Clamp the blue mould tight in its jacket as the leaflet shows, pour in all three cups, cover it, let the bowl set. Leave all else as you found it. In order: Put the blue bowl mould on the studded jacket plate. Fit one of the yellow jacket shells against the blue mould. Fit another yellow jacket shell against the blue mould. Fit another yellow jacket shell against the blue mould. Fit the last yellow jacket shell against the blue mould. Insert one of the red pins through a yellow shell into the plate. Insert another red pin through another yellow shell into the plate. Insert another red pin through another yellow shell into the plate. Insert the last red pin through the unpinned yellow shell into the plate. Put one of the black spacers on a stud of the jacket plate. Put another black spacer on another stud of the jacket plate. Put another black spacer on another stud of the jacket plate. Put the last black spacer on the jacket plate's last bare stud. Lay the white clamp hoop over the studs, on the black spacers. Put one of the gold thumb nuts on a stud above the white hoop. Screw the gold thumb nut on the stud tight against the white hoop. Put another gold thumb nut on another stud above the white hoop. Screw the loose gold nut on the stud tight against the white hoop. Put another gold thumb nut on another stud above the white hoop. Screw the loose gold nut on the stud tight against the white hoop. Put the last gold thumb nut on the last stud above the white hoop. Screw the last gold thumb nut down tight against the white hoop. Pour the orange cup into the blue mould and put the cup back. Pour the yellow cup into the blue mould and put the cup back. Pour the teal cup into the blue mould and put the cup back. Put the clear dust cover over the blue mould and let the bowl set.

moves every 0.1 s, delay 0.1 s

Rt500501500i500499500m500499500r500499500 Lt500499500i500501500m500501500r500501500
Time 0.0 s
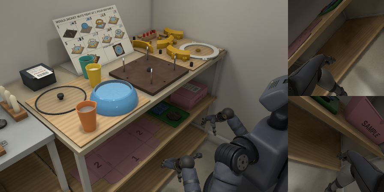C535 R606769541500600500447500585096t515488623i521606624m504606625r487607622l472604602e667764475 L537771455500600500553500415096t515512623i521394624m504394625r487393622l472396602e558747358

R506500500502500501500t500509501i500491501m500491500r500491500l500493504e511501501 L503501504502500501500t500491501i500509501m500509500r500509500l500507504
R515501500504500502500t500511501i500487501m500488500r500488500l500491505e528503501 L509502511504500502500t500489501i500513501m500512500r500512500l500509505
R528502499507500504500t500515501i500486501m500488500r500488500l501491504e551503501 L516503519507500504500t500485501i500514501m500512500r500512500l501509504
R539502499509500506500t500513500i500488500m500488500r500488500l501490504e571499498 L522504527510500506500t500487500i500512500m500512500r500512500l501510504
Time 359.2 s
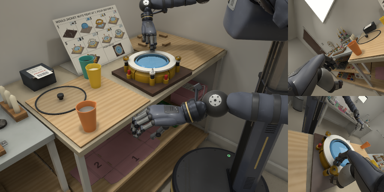C535 R508625550500600500517500401038t515520624i523573625m506573624r490540564l479539558e577564581 L498622377450586501586550499044t515482624i521424625m504423625r488423621l473422609e617578349

Rt500498500r500500502l500500502
Rr500500502l500500501
Rr500500502l500500501
hold
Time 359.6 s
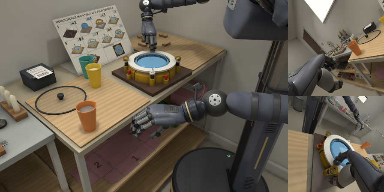C535 R508625551500600500517500401044t515517624i524576625m506576626r490541566l478539559e577564581 L498622378450587501586550499044t515482624i521424625m504423625r488423621l473422609e617578349

hold
Rt500505499i500497499m500497499
R501500501t501516497i499492499m500492498r500500497l501500498
Rt500505500i500495500m500495500r500499500l501500500
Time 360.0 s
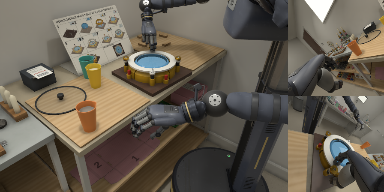C535 R508625551500600500517500401040t515520624i524574625m506575625r490541566l478539559e577564581 L498622378450587501587550499044t515482624i521424625m504423625r488423621l473422609e617578349

R501500500t500501501i500497501m500496501
Rt500494502i500497501m500497501
Ri500495500m500495500
Rt500498500i500494500m500495500
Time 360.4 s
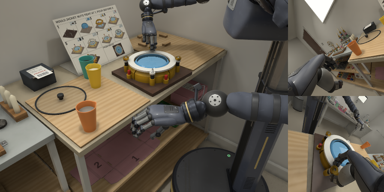C535 R508625551500600500517500401031t515522625i523568626m506568625r491540566l479539559e577564581 L498622378450587501587550499044t515482624i521424625m504423625r488423621l473422609e617578349

Ri500494500m500495500
Rt500504500i500499500m500499500
Rt501518496i499493497m500493497r499501498l500500499
Rt503532489i498486494m500486493r500500497l500500497
Rt504539482i497480492m499481490r500500497
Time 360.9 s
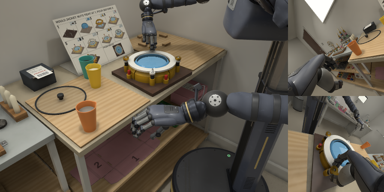C535 R508625551500600500517500401024t515526624i524564625m506565626r490540566l479539559e577564581 L498622377450587501587550499044t515482624i521424625m504423625r488423621l473422609e617578349

Rt504537483r500500497
Rt505537483i497479492m499480491r500500497l500500498
Rr500500497l501501498
Rr500500497l501501498
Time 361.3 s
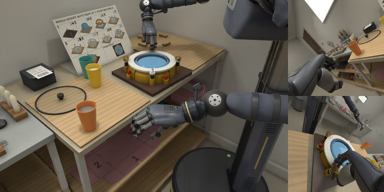C535 R508625551500600500517500401019t514529623i524563625m504564625r490540562l479540556e577564581 L498622378450587501586550499044t515482624i521424625m504423625r488423621l473422609e617578349

Rr500500497l500501498
hold
Rr500501498l500500498
hold
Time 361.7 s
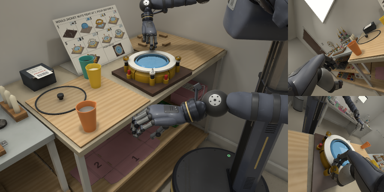C535 R508625551500600500517500401019t514529624i525561624m504564625r490540559l479541554e577564581 L498622378450587501586550499044t515482624i521424625m504423625r488423621l473422609e617578349

Rm501480490l500501498
Rr499501499
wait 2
R499500499500511500500r500501499e508494505
R499500499500522500500
R500499499500527500500
